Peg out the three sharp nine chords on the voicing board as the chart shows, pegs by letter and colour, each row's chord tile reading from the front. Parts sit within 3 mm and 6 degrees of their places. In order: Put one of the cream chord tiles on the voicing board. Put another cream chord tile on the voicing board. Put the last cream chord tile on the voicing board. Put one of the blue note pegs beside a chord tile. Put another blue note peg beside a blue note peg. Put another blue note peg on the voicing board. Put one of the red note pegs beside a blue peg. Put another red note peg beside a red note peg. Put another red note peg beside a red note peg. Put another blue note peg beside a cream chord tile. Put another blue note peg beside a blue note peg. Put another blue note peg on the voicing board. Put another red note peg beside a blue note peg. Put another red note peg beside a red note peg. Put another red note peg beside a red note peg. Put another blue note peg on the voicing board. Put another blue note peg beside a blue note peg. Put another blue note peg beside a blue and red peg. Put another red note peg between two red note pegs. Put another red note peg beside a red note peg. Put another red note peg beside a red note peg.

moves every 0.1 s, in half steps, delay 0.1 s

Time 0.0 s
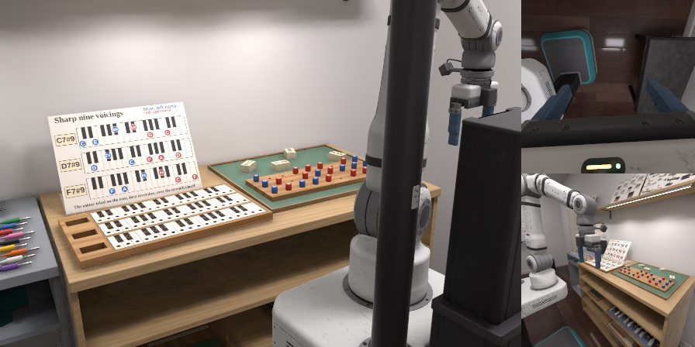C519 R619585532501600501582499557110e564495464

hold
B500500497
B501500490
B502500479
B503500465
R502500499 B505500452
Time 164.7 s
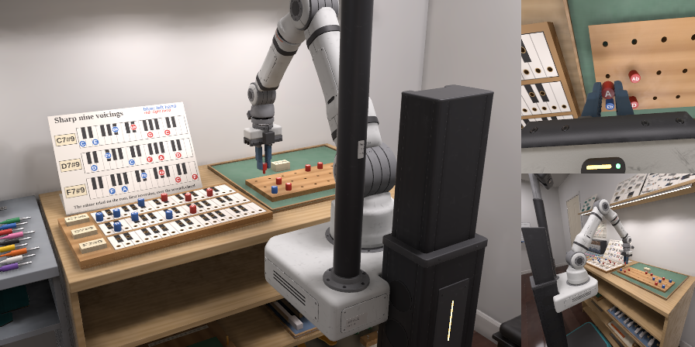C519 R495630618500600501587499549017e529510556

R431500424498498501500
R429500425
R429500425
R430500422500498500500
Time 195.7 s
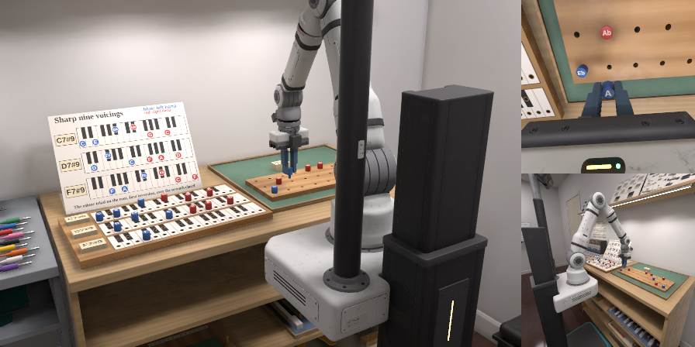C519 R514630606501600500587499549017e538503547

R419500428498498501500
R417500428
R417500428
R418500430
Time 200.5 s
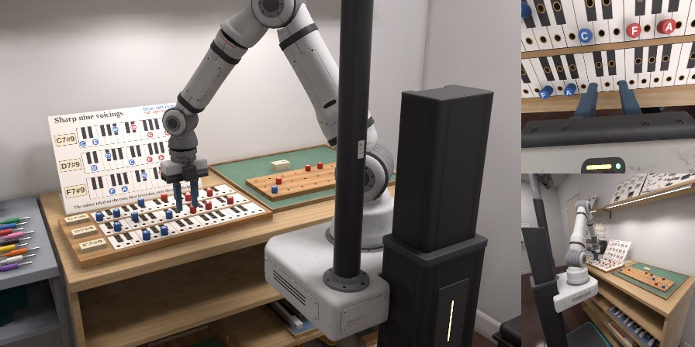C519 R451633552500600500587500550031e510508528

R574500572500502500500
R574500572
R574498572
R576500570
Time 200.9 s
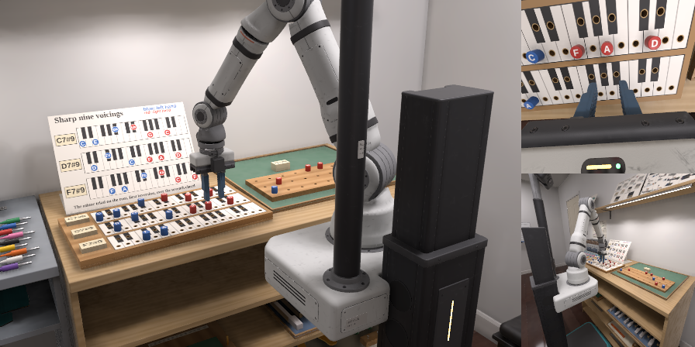C519 R469633570499600500587501549031e520505535

R574500570501502497500
R574500572
R574500572500502500500
R574500572
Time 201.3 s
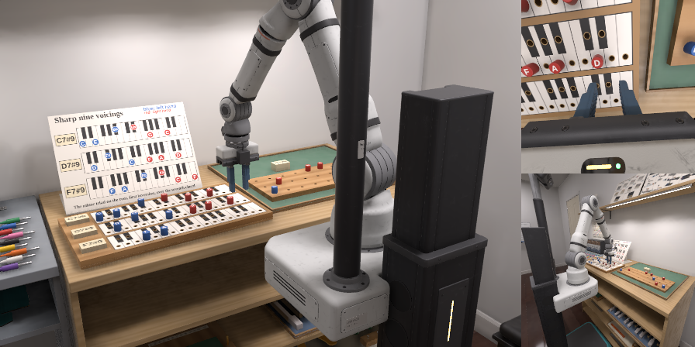C519 R485633586499600500588501548031e527504542

R572500573
R569502570501502497500
R568504566
R556510555
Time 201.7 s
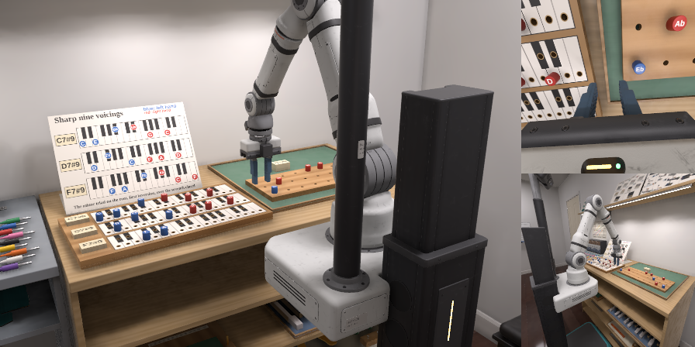C519 R501633601500600500588500547031e533505549

R541516541
R523520524
R509518510
R503510501
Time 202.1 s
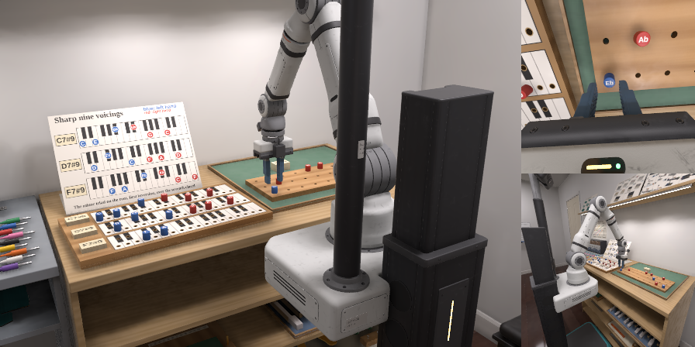C519 R507637607500600500588500547031e534507553

hold
hold
hold
R500508500
R500518500
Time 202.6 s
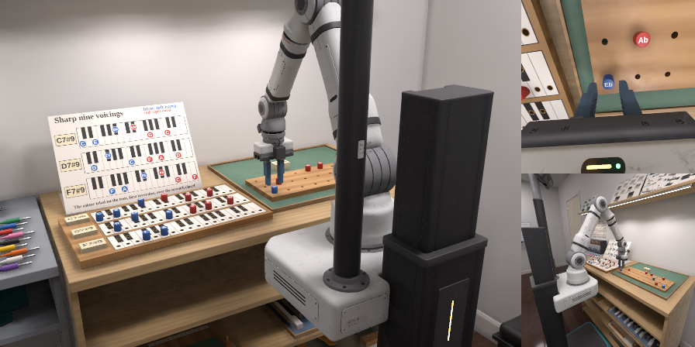C519 R507638607500600500588500547031e533508555

R500524500
R500524500
R500518500
R502514499
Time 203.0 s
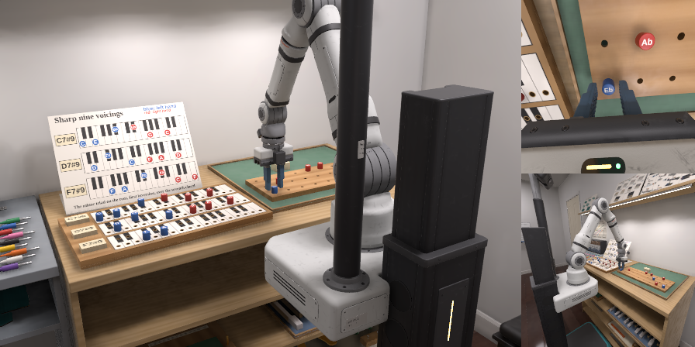C519 R507642607500600500588500547031e532510557

hold
hold
R500498500501500502469
hold
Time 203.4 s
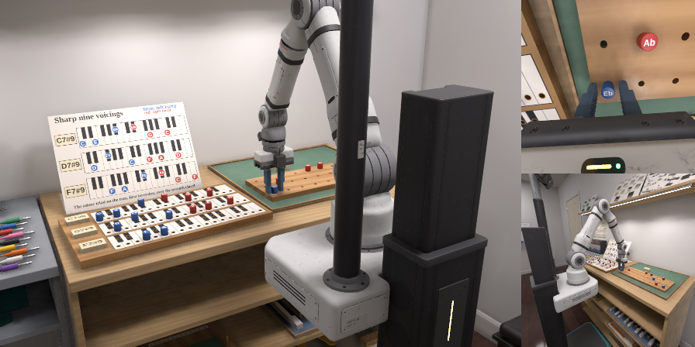C519 R507644607500600500588500547031e532510558

R500500500
hold
hold
hold
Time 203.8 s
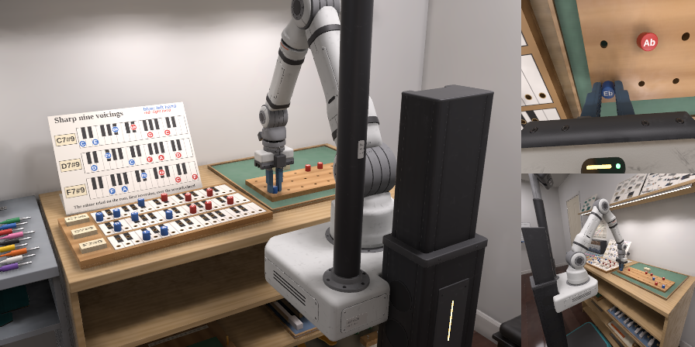C519 R507644607500600500588500547018e532510558

R500498500
R500492500
R500484500
R500472500
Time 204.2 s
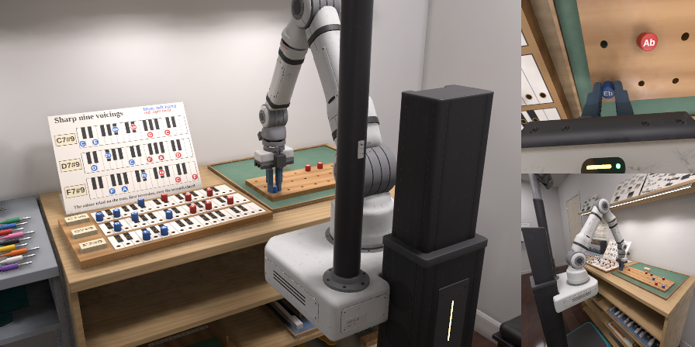C519 R507643607500600500588500547017e532509557

R497462497
R485454486
R470454474
R448464456
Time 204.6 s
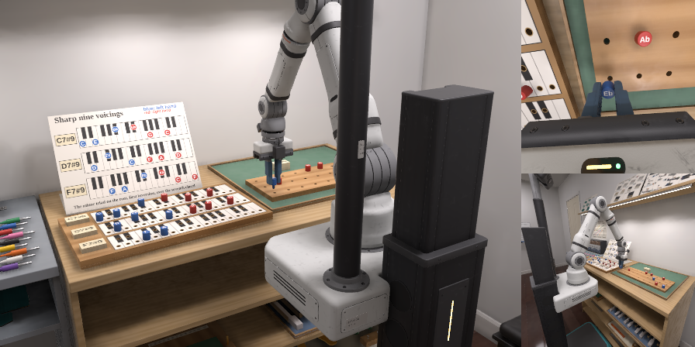C519 R505634605499600500588500547017e534505550

R430478441499498498500
R421490433
R421496431
R421498431499498503500
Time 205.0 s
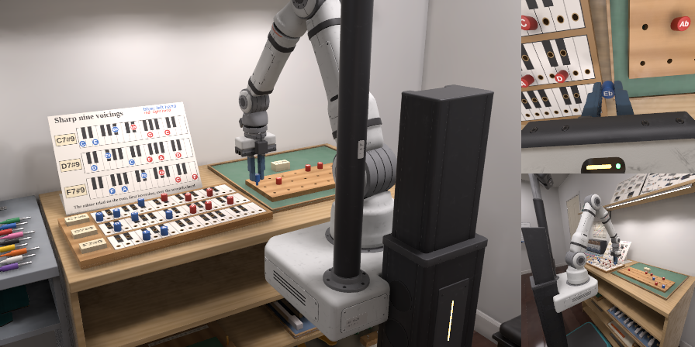C519 R492630594501600501588499548017e530504544

R418500430
R418500430498498501500
R419500432
R419502432500498500500
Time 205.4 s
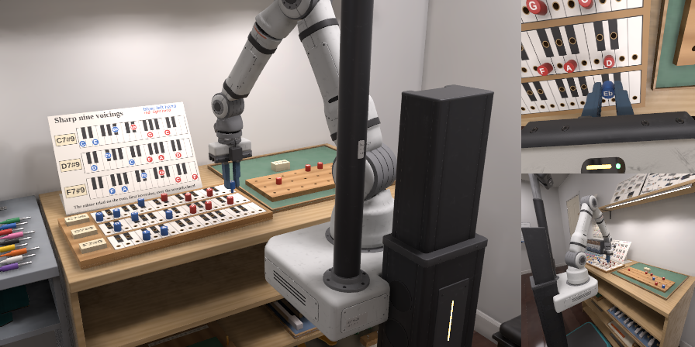C519 R474630579501600500587499549017e523504538

R419504432501498502500
R421510433499498503500
R427518440498498501500
R444528453
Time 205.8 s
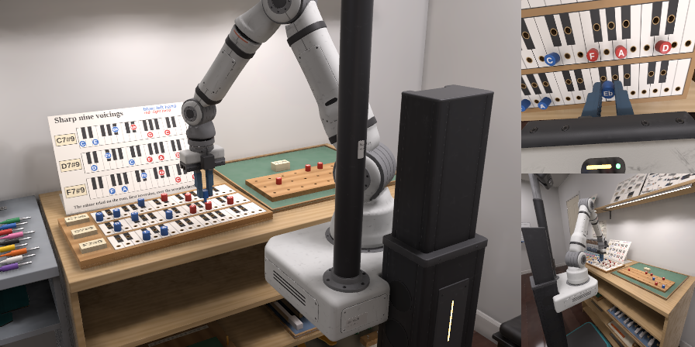C519 R455631562500600500586500550017e512507532

R460536469
R480532483
R494522494
R500512500
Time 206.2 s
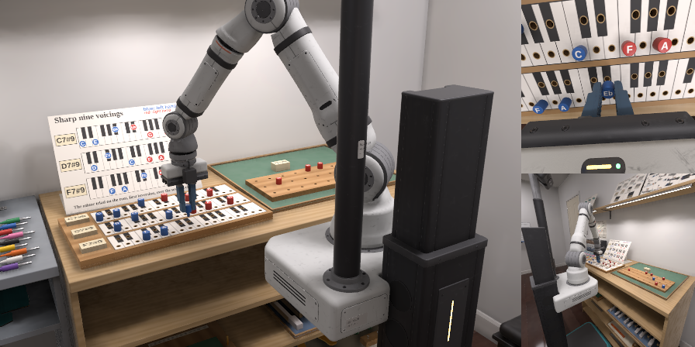C519 R448638556500600500586500551017e505511532

hold
R500500500
hold
hold
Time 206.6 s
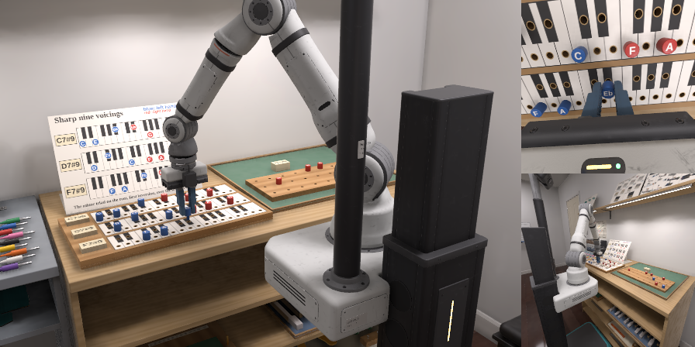C519 R448639556500600500586500551017e505511532

hold
R500504500
R501506502
R501508502
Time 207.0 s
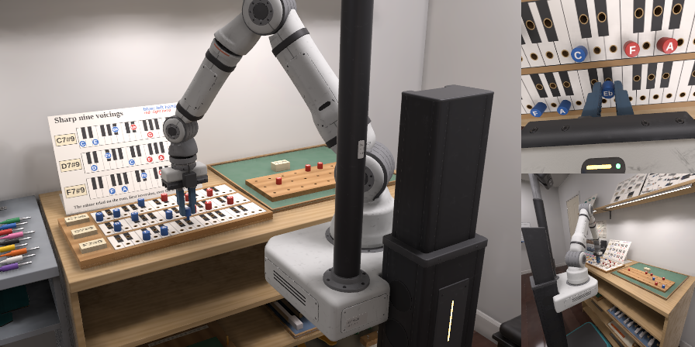C519 R448640556500600500586500551017e505512532

R500510500
R499512498
R500514500
R500514500
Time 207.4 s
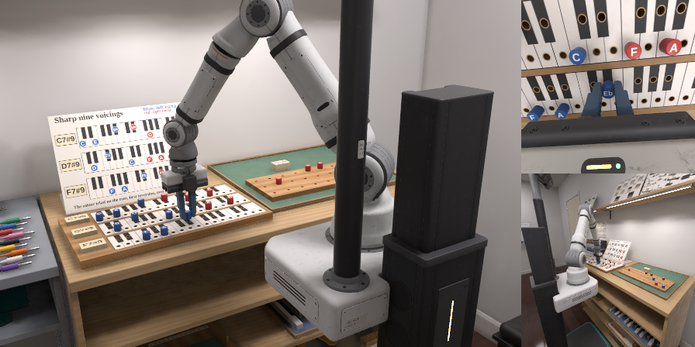C519 R448642556500600500586500551017e503512533

R500512500
hold
hold
hold
R500500500500500500510
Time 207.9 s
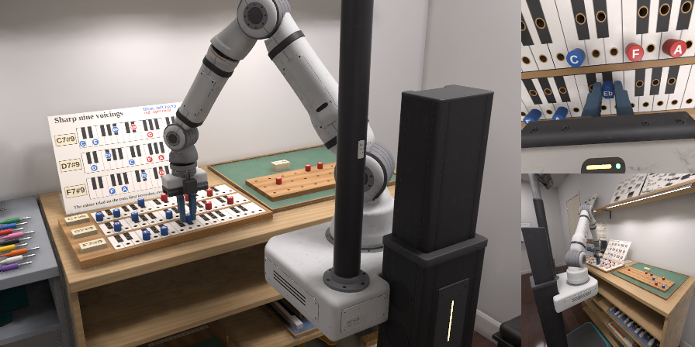C519 R448644556500600500586500551017e502513534

hold
hold
hold
R502496499
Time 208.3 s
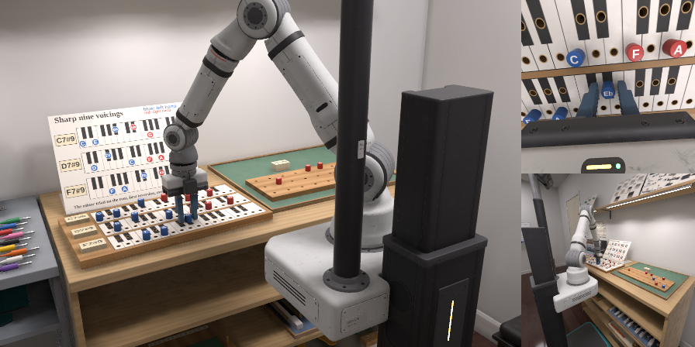C519 R448644556500600500586500551027e502513534

R502490499
R500482500
R500474500
R507466508500500500504
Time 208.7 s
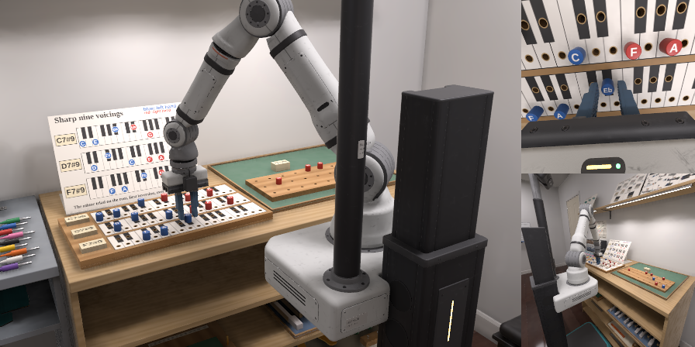C519 R448640556500600500586500551027e504512533

R520460521
R537464541
R556476562
R569488574
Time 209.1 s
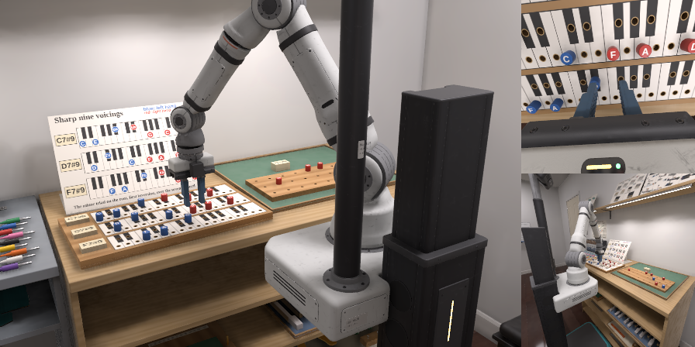C519 R454633563500600500586500551031e510509533

R572496579500502500500
R572500579
R573500581
R573500581502502499500
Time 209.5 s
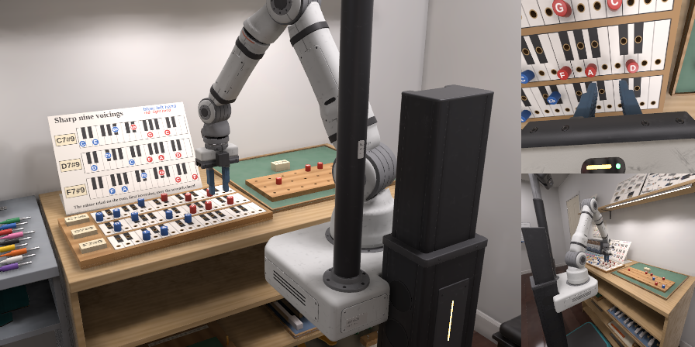C519 R469633580500600499587501550031e518507539

R572500579
R572500579
R573500581500502500500
R573500581
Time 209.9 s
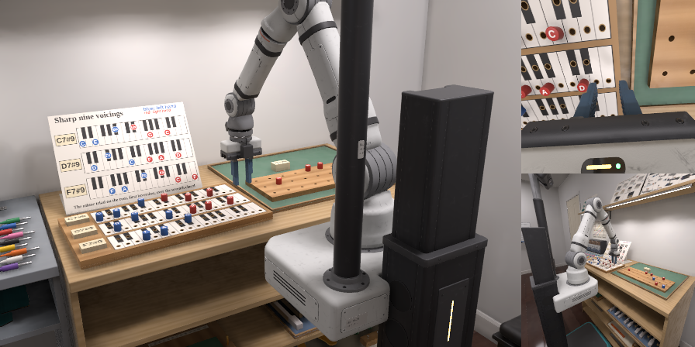C519 R487633600499600499587501549031e527507549

R573500581
R571502580502502499500
R570504578
R562508568
